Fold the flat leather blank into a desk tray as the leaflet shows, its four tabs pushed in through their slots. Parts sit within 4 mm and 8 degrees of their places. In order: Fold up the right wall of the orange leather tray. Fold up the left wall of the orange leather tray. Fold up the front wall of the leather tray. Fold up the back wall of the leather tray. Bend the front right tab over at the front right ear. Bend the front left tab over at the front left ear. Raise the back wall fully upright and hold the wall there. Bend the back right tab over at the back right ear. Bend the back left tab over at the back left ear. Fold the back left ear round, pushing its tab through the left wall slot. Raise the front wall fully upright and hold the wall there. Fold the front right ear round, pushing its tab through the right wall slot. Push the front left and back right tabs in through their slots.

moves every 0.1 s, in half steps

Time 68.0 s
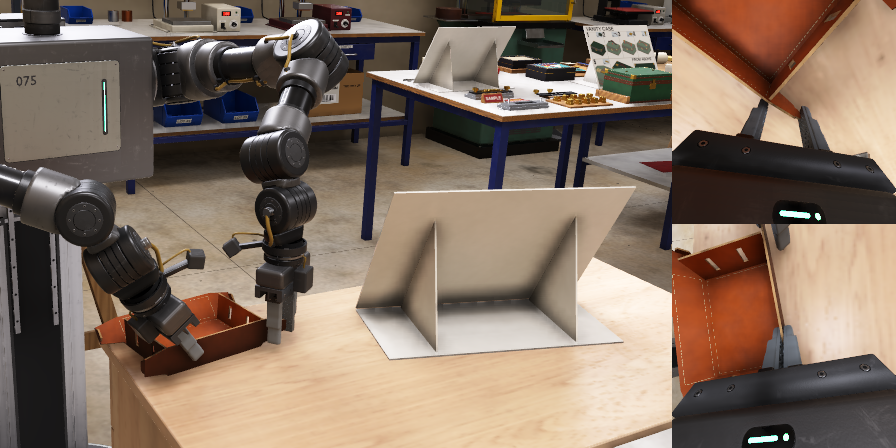C519 R454660557543582538565501424002e364581535 L485662580500600500537500593043e491558632

L486498493
L484498494
L482498495
L481498498500498500492
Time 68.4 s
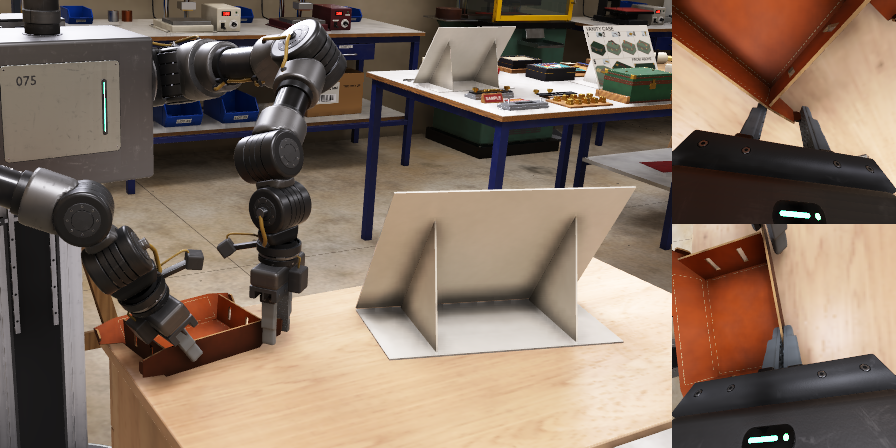C519 R453660556543582538565501424002e363581534 L482662579501600500537500593043e490558631

L489500501500486500500
L500500504500474500492
R501502502 L508500507498462501492
L508500507498456501500
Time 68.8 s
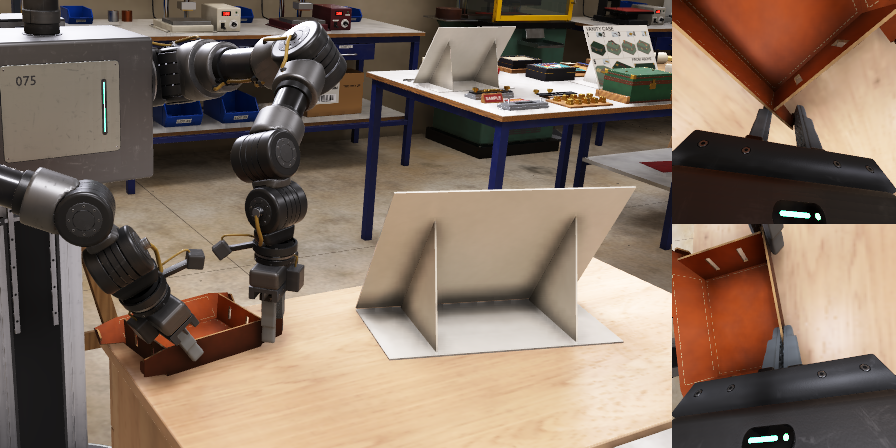C519 R454660557543582538565501424002e364581535 L482662580501600500522500597029e491559632

L505500506500452500492
L504500505500450500500
L504498505500450500492
L503500503500450500500
